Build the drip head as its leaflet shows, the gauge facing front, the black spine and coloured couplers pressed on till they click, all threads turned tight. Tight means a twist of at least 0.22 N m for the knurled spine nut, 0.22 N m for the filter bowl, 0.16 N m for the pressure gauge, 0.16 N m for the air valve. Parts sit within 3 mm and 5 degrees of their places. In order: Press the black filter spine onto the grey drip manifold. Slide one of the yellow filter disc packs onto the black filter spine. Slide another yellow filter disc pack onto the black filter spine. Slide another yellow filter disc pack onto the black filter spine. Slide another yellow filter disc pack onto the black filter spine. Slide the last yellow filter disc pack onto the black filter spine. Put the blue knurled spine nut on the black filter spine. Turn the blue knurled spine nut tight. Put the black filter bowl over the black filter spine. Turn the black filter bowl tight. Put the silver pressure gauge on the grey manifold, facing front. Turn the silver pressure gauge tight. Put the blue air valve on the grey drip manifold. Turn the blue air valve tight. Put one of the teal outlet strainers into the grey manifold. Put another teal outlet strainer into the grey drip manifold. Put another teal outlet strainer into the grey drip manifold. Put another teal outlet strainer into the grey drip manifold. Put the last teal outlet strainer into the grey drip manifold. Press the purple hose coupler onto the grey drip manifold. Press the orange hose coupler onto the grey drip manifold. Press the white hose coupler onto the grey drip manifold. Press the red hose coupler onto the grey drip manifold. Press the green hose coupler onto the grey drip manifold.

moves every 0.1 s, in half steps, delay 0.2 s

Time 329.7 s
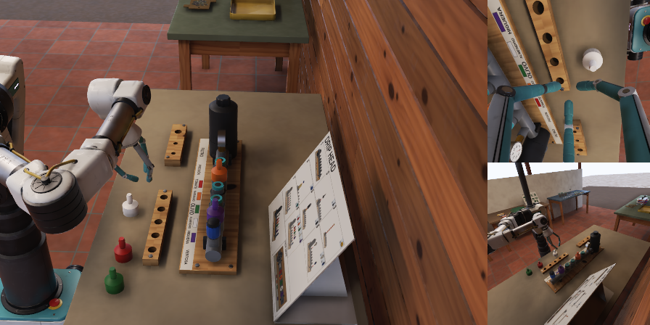C535 R422734559507599508426500567030t500479699i518511699m482510699e413669465

hold
R494504502
hold
hold
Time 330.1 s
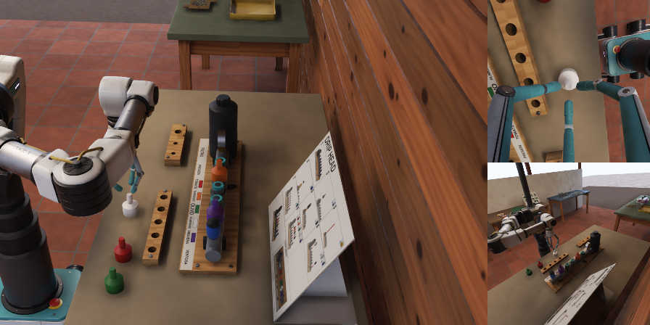C535 R418739558500600500426500567030t500479699i518511699m482510699e416671470

hold
hold
R499498503
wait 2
R500522500
R500544500
R500556500
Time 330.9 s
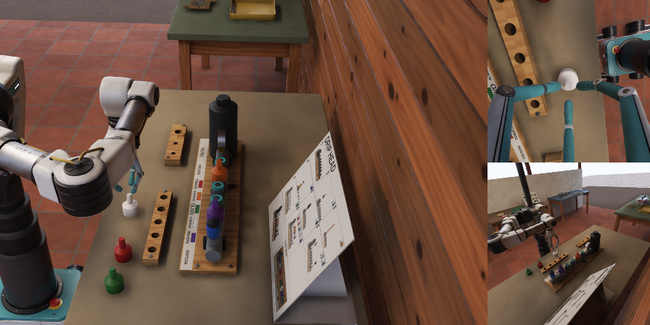C535 R418739559500600500426500567030t500479699i518511699m482510699e417671470

R499550503
R498532501
hold
R499502503
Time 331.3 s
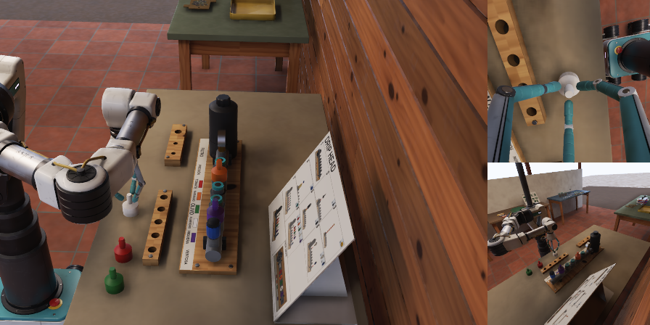C535 R418749558500600500426500567030t500479699i518511699m482510699e416676470

hold
hold
Rt500505500i495497500m505497500
R498498501500502500500t500510500i491495500m509495500
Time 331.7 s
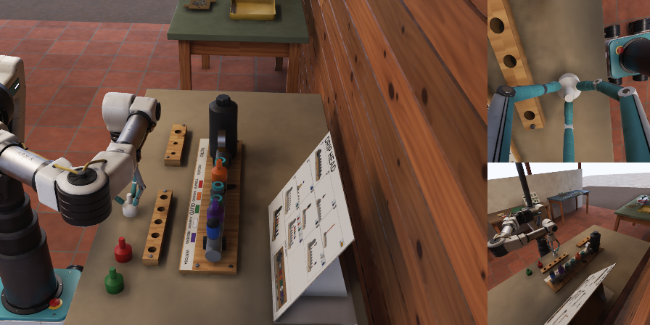C535 R418750558500600500426500567030t500479699i518511699m482510699e416677470

R498498501500504500500t500503499i495497498m505497498
Rt500511496i486492494m514492494
R497498503500504500500t500503500i500500501m500501500
Rt500505499i493496498m507497498
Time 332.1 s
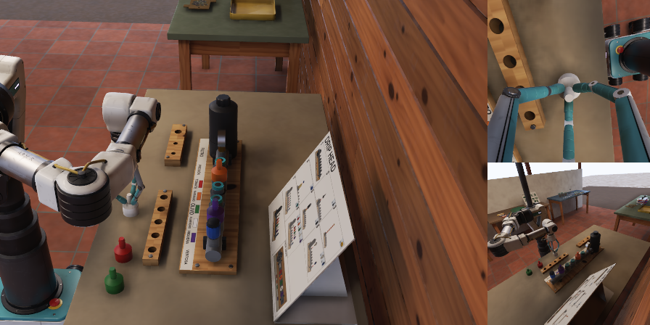C535 R418750558500600500427500568013t500486698i511506698m489506698e416677470

R499498503497504499500t500512496i481489493m518489493
R498494501t500520491i470482484m530482485
R500474500i470484485
R504450500500500500500m529485486
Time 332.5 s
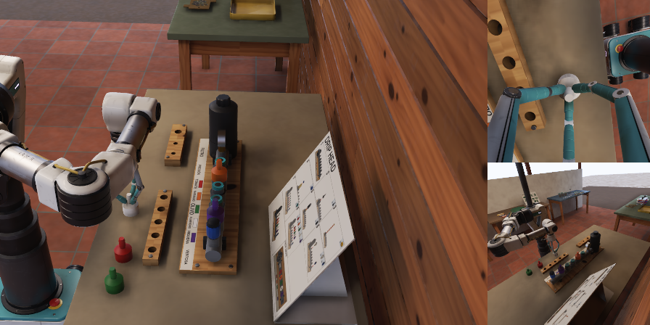C535 R418749558500600499428500570010t500489698i510505699m490505698e417677470

R534430493
R568424486500498500500e489460483
R603424478e489464483
R622430472500498500500e492468490
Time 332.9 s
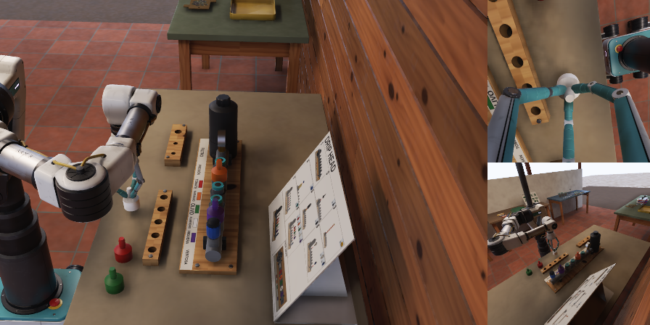C535 R424739557500600500428500570010t500490697i510505698m490505698e416671469

R632436468500498500500e497474499
R635440467
R638444468499498498500
R640448467
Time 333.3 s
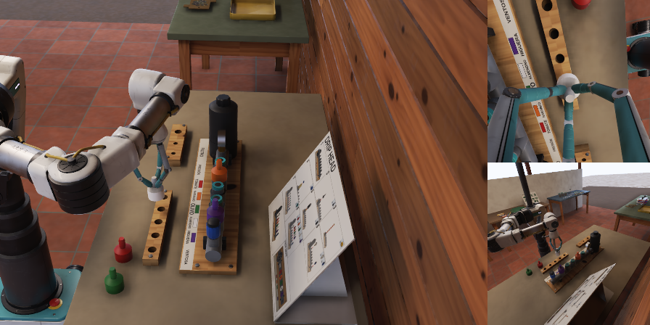C535 R444729552499600500428499569010t500490697i510505698m490505698e416666469

R636454468498498496500t500518493i470485485
R626466470
R595488479499498498500
R559508487499498498500
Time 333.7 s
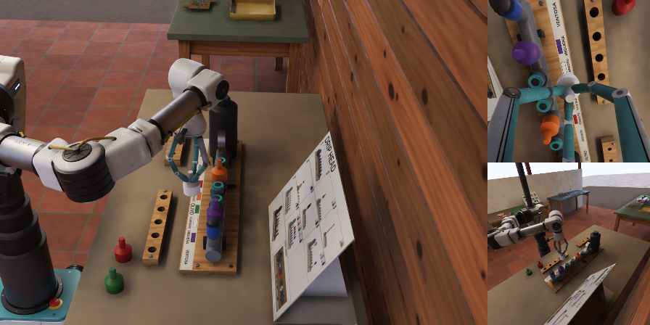C535 R472719545499600500427499568010t500490697i510506698m490505698e419662475

R527512493
Ri469486484
R501500502498500496500
hold
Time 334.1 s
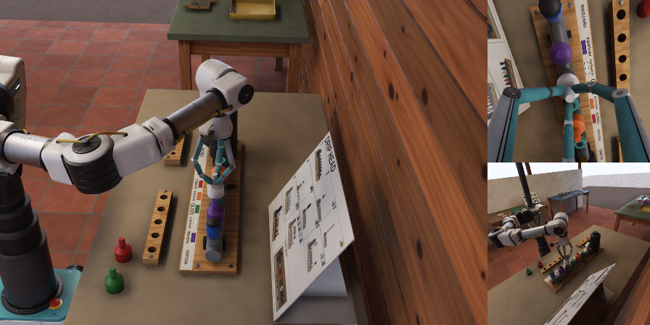C535 R480721542499600500426499567010t500490697i510506698m490505698e421663478

Rm530485485
R499498503500500500500
R498500501503500503500
R498504501505500507500
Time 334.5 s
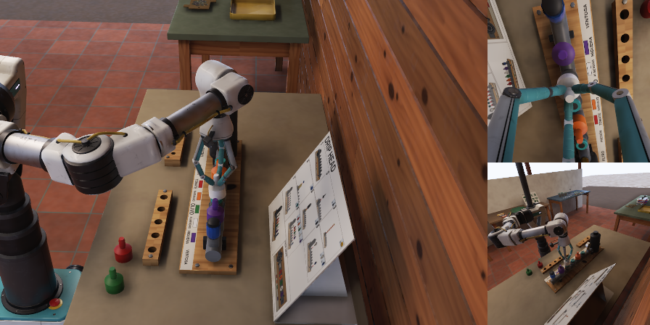C535 R480721542500600500426500567010t500490697i510506698m490505698e421663478

R500508500505500507500
R499510503
R499510503501500502500
R497510503t500517494m531486485
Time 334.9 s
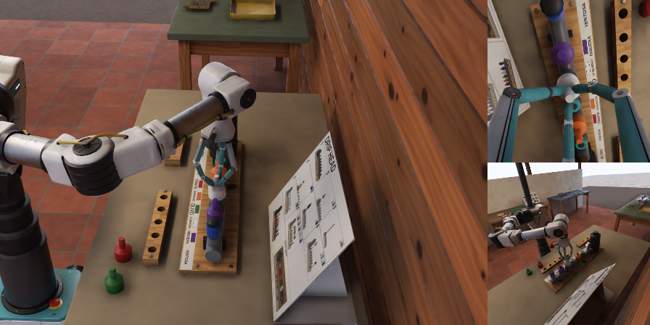C535 R480722542497600502426496567010t500490697i510506698m490505698e421664478

R498510501
R498510501
R498510501
R497510503
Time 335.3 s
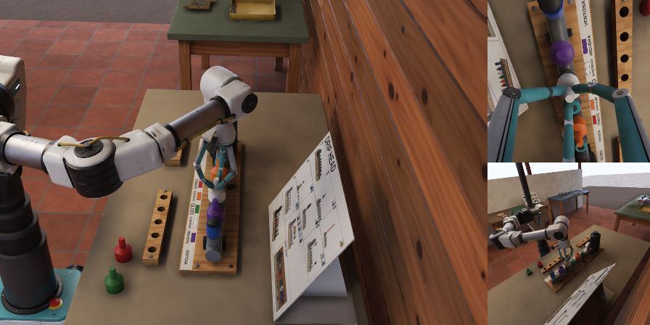C535 R480725542496600502426496567010t500490697i510506698m490506698e421666478

R497512503
R497512503
R498510501
R498510501
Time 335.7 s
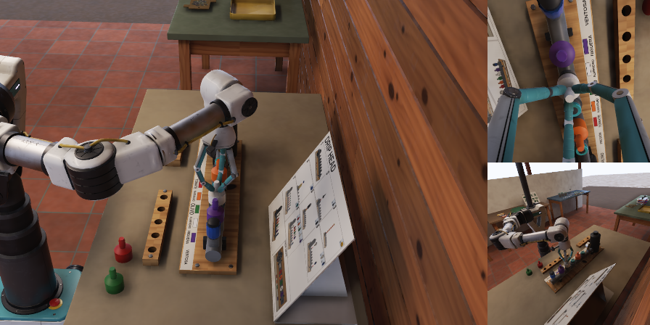C535 R480727543496600502426496567010t500490697i510506698m490506698e421667478

R498510501i468486484m531487485
R497510503
R497510503
R497512503
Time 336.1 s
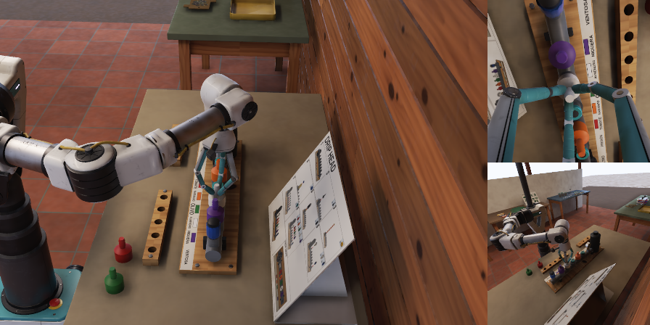C535 R480729542496600502426496567010t500490697i510506698m490506698e421668478

R499516503
R499520503
R499524503t500516494i468487484
R498528501t500519492i472484486m527484486
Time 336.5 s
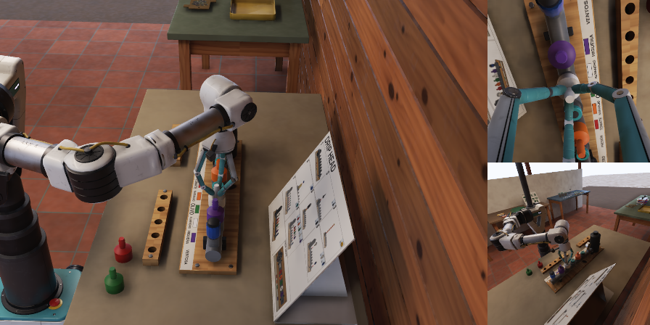C535 R480729542497600503426496567009t500490697i510506698m490506698e421668478

R498532501
R501500502500500500500
R501498502
hold
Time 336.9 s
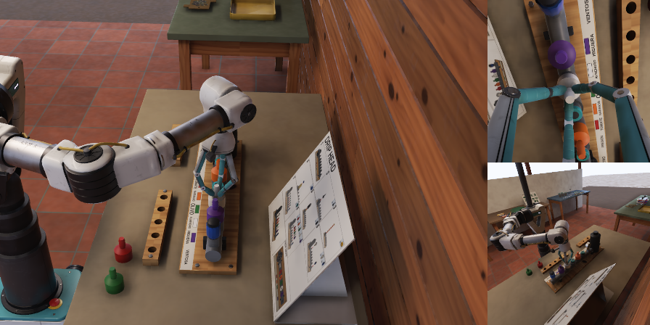C535 R480730543497600503426496567009t500490697i510505697m490505697e421668478

hold
hold
hold
R496500502498500501500
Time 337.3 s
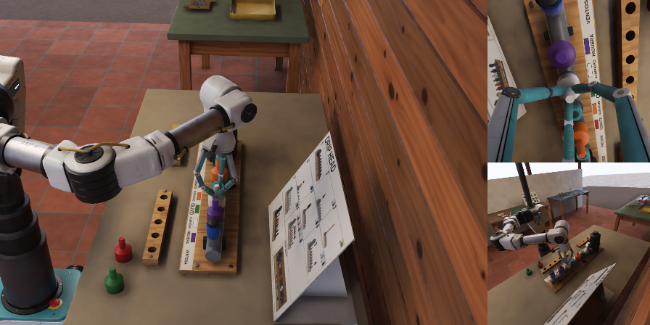C535 R480730542497600503426496567009t500490697i510506698m490506697e421668478

R496498502
R499496503
hold
hold
R498496501
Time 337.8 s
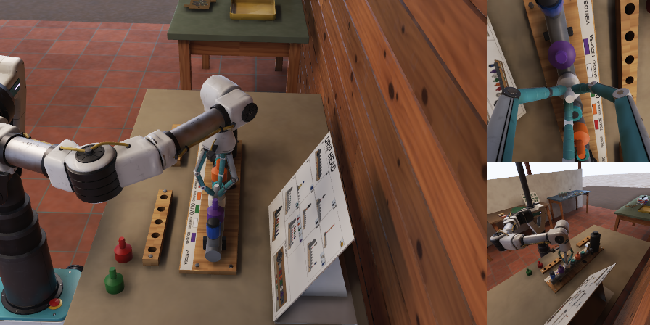C535 R480729542496600502426496567009t500490697i510506698m490505697e421668478

hold
Rt500510497i485492494m514492494
R499496503500502500500t500499500i500500501m501500500
Ri501500500m499500500
R499496503500504500500t500498500i501500500m499500500
R496484502t500498500i501501499m499500500
R496460502t500498500i501501500m498501500
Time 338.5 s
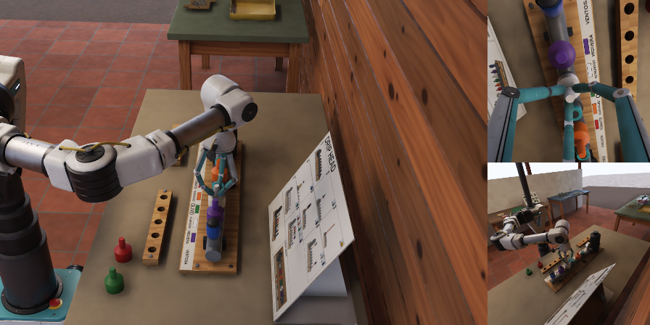C535 R480729542496600502427496568014t500488697i512507699m489507698e421668478

R491444499i502501500
R483444496i501501500
R458462482t500497501i503502500m497502500
R427482465499498498500t500495502i503502501m497502501
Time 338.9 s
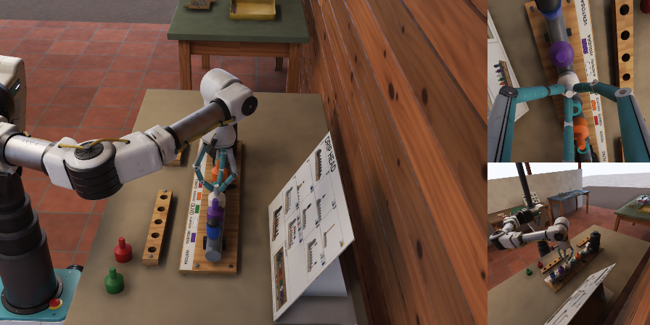C535 R479722542496600503428496569018t500486697i514508699m486507698e421664477

R398502451t500495502i503502501m497502501
R379516441499498498500
R372526440i501501500m498501500
R369530439497500499500t500499500
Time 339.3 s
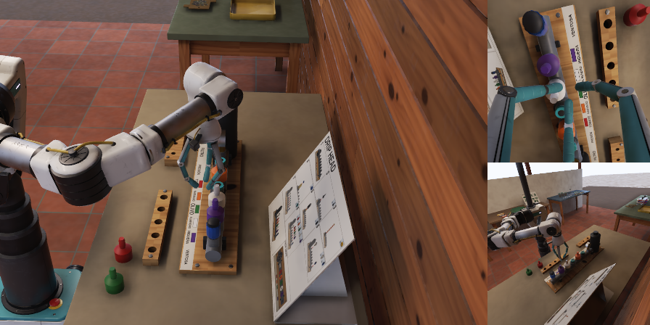C535 R464721534498600502427497568026t500481699i517510699m483509699e412665464

R372532440i501500500m499501500
R372534440498498501500e404516418
R375538441498498501500
R378542444
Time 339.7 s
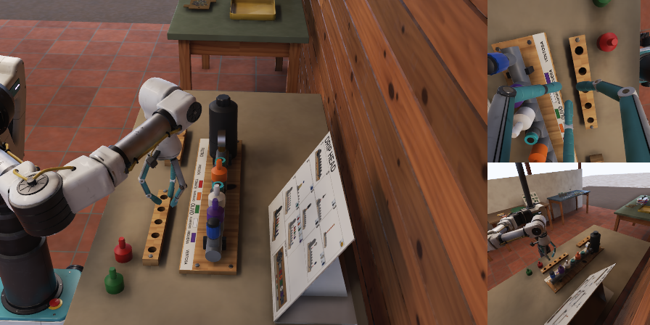C535 R441727523500600501427499568029t500480699i518510699m482510699e395669447

R399548453498500501500
R432548470
R462538485498498501500
R483522496
